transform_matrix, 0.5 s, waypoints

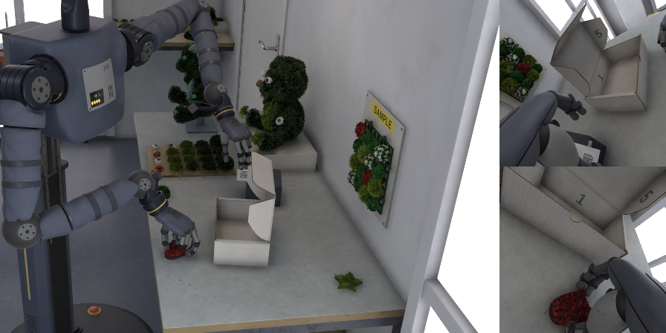R 383 -21 16, 0 0 -100, 95 31 0, 45, tips 15 13 125, 24 75 126, 5 72 125, -10 40 60, -21 40 54. L 381 313 141, 15 -8 -99, -88 45 -17, 73, tips 15 -3 125, 23 -91 125, 6 -91 125, -10 -40 66, -21 -39 60. Base. Camera 1121 -1347 1038, -34 83 -45, 91 42 7
right matrix: -0.308 0.951 0.002 0.383 0.951 0.308 0.000 -0.021 -0.001 0.001 -1.000 0.016; gripper: 0.045; thumb: 0.015 0.013 0.125; index: 0.024 0.075 0.126; middle: 0.005 0.072 0.125; ring: -0.010 0.040 0.060; little: -0.021 0.040 0.054
left matrix: -0.459 -0.876 0.150 0.381 -0.888 0.452 -0.081 0.313 0.003 -0.170 -0.985 0.141; gripper: 0.073; thumb: 0.015 -0.003 0.125; index: 0.023 -0.091 0.125; middle: 0.006 -0.091 0.125; ring: -0.010 -0.040 0.066; little: -0.021 -0.039 0.060
base: 0.000 0.000 0.000

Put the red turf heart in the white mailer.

right matrix: -0.309 0.951 0.001 0.383 0.951 0.309 0.000 -0.021 -0.001 0.001 -1.000 0.057; gripper: 0.030; thumb: 0.016 0.031 0.122; index: 0.023 0.066 0.124; middle: 0.006 0.063 0.123; ring: -0.011 0.042 0.057; little: -0.021 0.042 0.051
left index: 0.023 -0.092 0.125
